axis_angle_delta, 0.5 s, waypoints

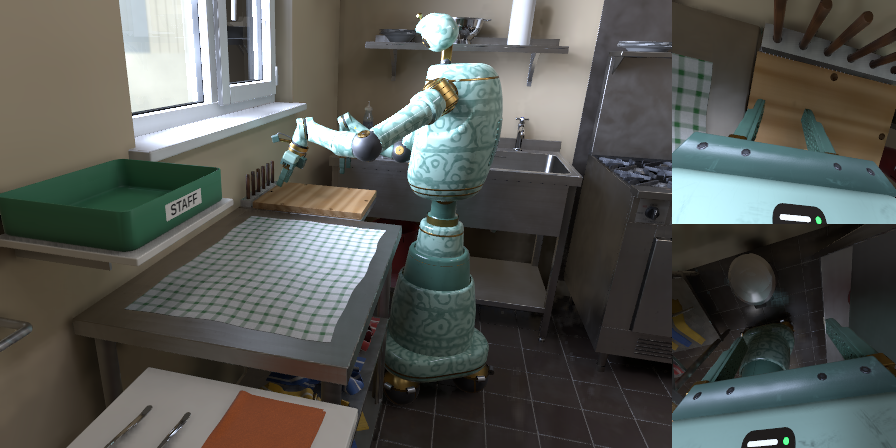R 465 -242 900, 0 0 -100, 0 -100 0, 110. L 565 301 966, 41 0 -91, 0 -100 1, 52. Base. Camera -39 1885 1413, 23 -91 -34, -97 -26 3

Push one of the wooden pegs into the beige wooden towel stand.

right position: 0.0 0.0 0.0
left position: 6.4 3.0 0.7; rotation: 0.01 -1.00 0.04 10.1; gripper: 4.0
base: 0.0 0.0 0.0
